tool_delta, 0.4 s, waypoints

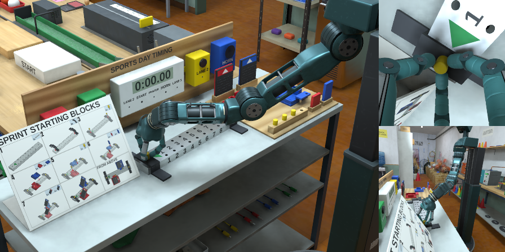R -153 1075 1548, -17 98 13, 69 21 -69, 19, tips 0 -19 151, 15 9 150, -15 8 150. Base. Camera 1132, 0 53 85, 100 0 0

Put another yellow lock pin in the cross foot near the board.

R500500500500500500521t500490501i509506502m490506502 B500500500
